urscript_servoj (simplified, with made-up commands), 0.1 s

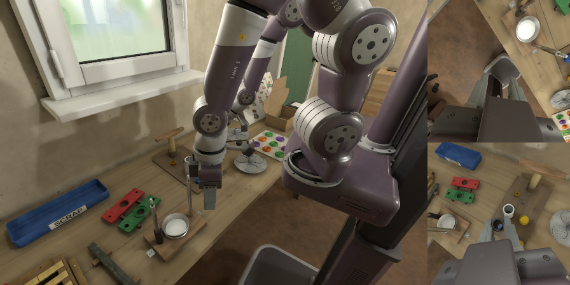R joints -30 26 31 108 0 -26 0, 469 51 245, 57 33 -76, 50 -86 0, 23. L joints 37 2 30 129 0 18 -1, 253 332 270, 0 0 -100, 59 -81 0, 42. Torso joints 823. Base. Camera 41 639 666, 46 -71 -53, -83 -56 1
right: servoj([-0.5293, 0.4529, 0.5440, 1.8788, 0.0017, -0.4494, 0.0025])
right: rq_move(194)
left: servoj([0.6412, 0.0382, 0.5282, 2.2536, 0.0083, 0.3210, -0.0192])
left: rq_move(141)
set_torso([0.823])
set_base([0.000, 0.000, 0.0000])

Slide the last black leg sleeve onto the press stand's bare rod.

right: servoj([-0.6091, 0.3310, 0.5708, 2.0072, -0.0085, -0.4813, 0.0057])
right: rq_move(254)
left: servoj([0.6410, 0.0376, 0.5284, 2.2541, 0.0097, 0.3199, -0.0205])
set_base([0.000, 0.000, 0.0001])
